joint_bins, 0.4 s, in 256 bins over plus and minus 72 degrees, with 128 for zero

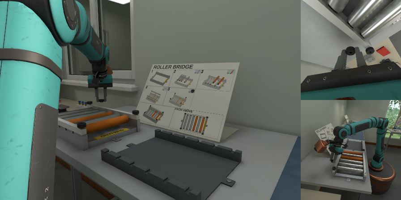R joints -27 16 83 4 61 -11, 796 391 96, 28 21 -94, -60 80 0, 25. Camera 14 -207 248, 91 39 -16, 39 -92 -1

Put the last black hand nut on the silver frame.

117 120 133 126 130 134 0
